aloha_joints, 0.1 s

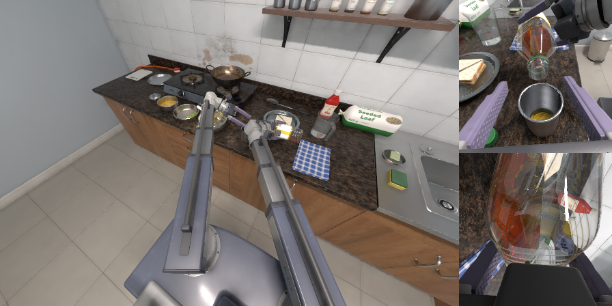R joints -38 115 104 -61 -70 -28, 723 106 995, 77 -44 -46, 53 3 85, 74. L joints 30 131 159 65 -108 82, 689 299 1010, 16 -90 -40, -98 -18 0, 80. Torso joints 617. Camera 28 40 1564, 56 32 -77, 49 -87 0
[0.519, 0.131, 0.159, 1.135, -1.881, 1.428, 1.00, -0.660, 0.115, 0.104, -1.056, -1.227, -0.485, 0.93, 0.617]

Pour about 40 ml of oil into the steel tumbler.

[0.519, 0.131, 0.159, 1.135, -1.881, 1.428, 1.00, -0.660, 0.115, 0.104, -1.059, -1.227, -0.484, 0.89, 0.617]
